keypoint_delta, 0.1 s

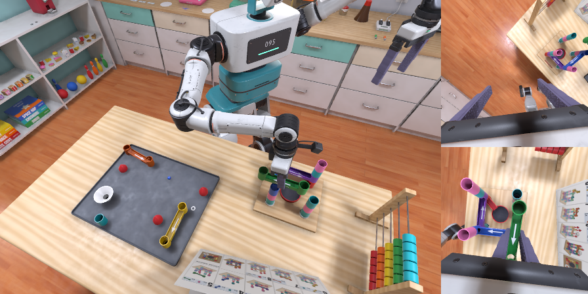R 204 697 397, 14 99 -6, -42 1 -91, 25. L 569 460 675, 0 100 0, -86 0 -50, 128. Base. Camera 899, -1 78 62, 100 2 0

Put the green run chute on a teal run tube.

R519504496488500478511500521 L500500500500500500500500500 B500500500
